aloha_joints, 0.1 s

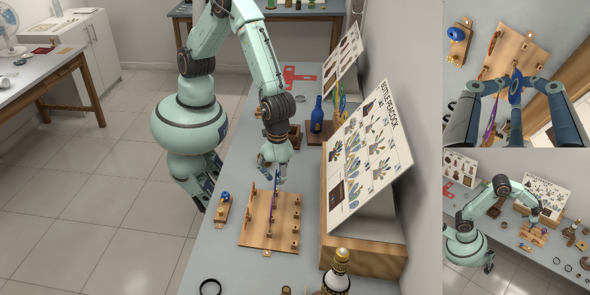R joints 48 34 99 8 42 -54, 329 -388 920, 0 0 -100, 100 -1 0, 19, tips 0 -19 145, 15 9 145, -14 8 144. Torso joints 286. Base. Camera 400 -1211 1650, -23 77 -59, 97 23 -8
[0.846, 0.587, 1.735, 0.138, 0.736, -0.936, 0.14, 0.000, -0.019, 0.145, 0.015, 0.009, 0.145, -0.014, 0.008, 0.144, 0.286, 0.000, 0.000, 0.000]

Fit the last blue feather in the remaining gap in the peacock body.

[0.849, 0.585, 1.739, 0.137, 0.735, -0.940, 0.14, 0.000, -0.018, 0.147, 0.015, 0.009, 0.146, -0.014, 0.008, 0.146, 0.286, 0.000, 0.000, 0.000]
